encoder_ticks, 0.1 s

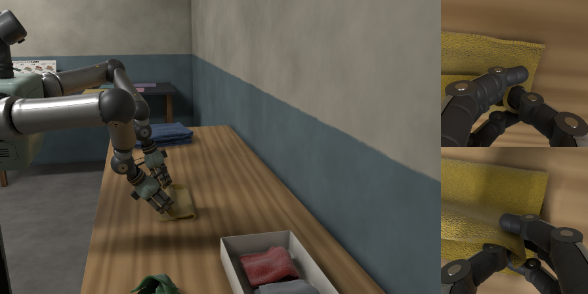R joints 101 20 -126 119 -48 -43 -103, 536 -52 48, 59 15 -79, 23 -97 -1, 0, tips 0 -5 145, 23 -4 143, 0 12 148, -23 -3 143. L joints 104 35 -124 113 -56 -18 73, 548 176 48, 34 -1 -94, 1 100 0, 0, tips 0 3 144, 23 3 144, 0 -14 148, -23 3 144. Torso joints 705. Base. Camera 458 -1401 674, 19 94 -29, 98 -20 0
3197,2280,612,3400,1502,1563,871,0,0,-5,145,23,-4,143,0,12,148,-23,-3,143,3236,2445,634,3331,1411,1846,2880,0,0,3,144,23,3,144,0,-14,148,-23,3,144,705,0,0,2048

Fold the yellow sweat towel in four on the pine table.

3179,2281,610,3403,1504,1543,868,0,0,8,137,23,-5,143,0,-2,143,-23,-4,142,3223,2445,628,3337,1419,1829,2882,0,0,-11,136,23,3,144,0,1,143,-23,5,143,705,0,0,2048
